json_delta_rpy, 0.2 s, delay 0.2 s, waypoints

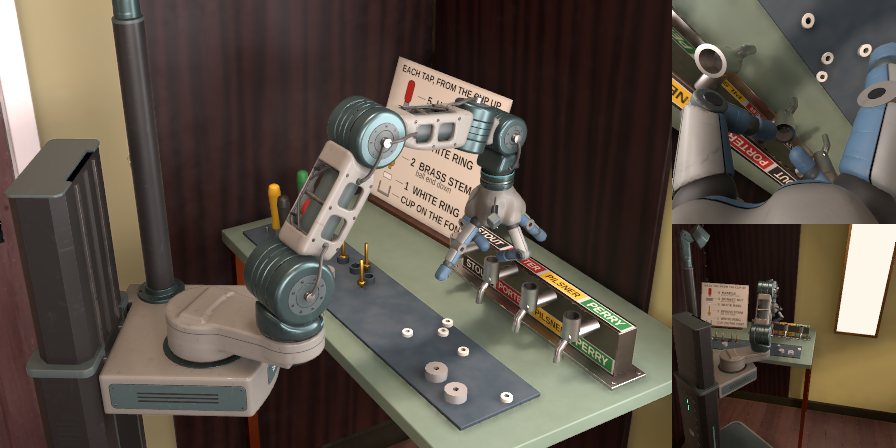R 563 197 121, 0 0 -100, -61 79 0, 27, tips 0 -24 127, 123 0 139, 0 23 127, -123 0 139. Base. Camera 382 -1356 1011, -6 88 -46, 100 6 -2

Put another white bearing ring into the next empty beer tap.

{"arm": {"position": {"x": -48.7, "y": -22.9, "z": 30.0}, "rotation": {"roll": 0.2, "pitch": 0.3, "yaw": 0.0}, "thumb": {"thumb_x": 0.0, "thumb_y": -0.1, "thumb_z": 0.0}, "index": {"index_x": 0.1, "index_y": 0.0, "index_z": -0.4}, "middle": {"middle_x": 0.0, "middle_y": 0.1, "middle_z": -0.1}, "ring": {"ring_x": 0.2, "ring_y": 0.0, "ring_z": 0.4}}}
